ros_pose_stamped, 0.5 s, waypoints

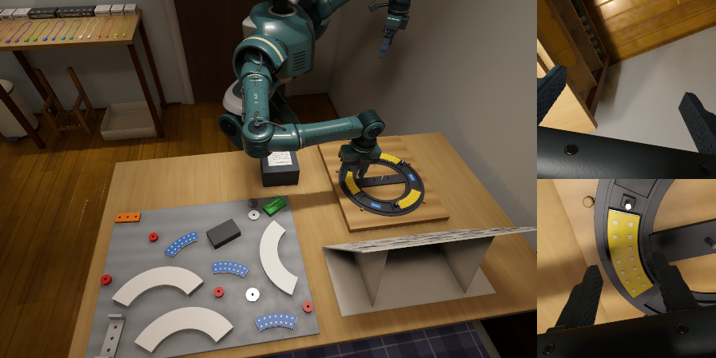R 446 -335 69, 0 0 -100, 82 57 0, 50. L 389 150 266, 0 0 -100, 0 100 0, 110. Base. Camera 481 -1032 792, -28 59 -76, 90 44 1
right_pose: {position: {x: 0.4455, y: -0.3354, z: 0.0686}, orientation: {x: -0.463, y: -0.886, z: 0.002, w: 0.001}}
right_gripper: {position: 0.0496}
left_pose: {position: {x: 0.3888, y: 0.1504, z: 0.2655}, orientation: {x: -0.001, y: 1.000, z: 0.000, w: 0.000}}
left_gripper: {position: 0.1100}
base: {forward: 0.0000, left: 0.0000, turn_left: 0.000}

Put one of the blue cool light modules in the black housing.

right_pose: {position: {x: 0.4145, y: -0.3716, z: 0.0903}, orientation: {x: -0.627, y: -0.779, z: 0.001, w: 0.000}}
left_pose: {position: {x: 0.3887, y: 0.1504, z: 0.2655}, orientation: {x: -0.001, y: 1.000, z: 0.000, w: 0.000}}
base: {forward: -0.0001, left: 0.0000, turn_left: 0.000}
